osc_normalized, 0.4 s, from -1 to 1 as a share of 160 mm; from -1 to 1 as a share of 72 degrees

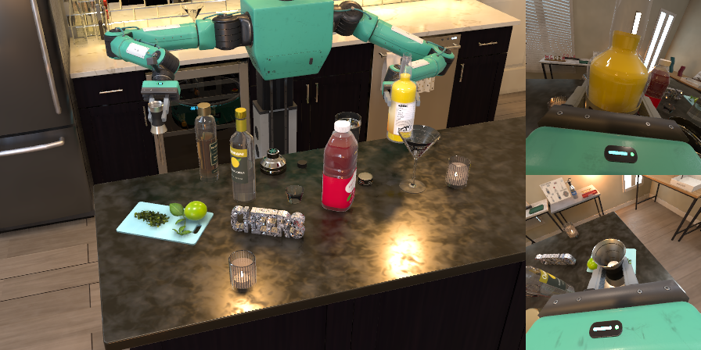R 589 -588 265, 82 -29 -50, -33 -94 0, 29. L 674 194 233, 94 -34 0, -34 -94 -1, 81. Base. Camera 2229 -715 1042, -82 23 -52, 28 96 -2

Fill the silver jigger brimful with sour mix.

[0.116, 0.505, 0.411, 0.006, -0.017, 0.117, 1.00, 0.000, 0.000, 0.000, 0.000, 0.000, 0.000, -0.28, 0.000, 0.000, 0.000]
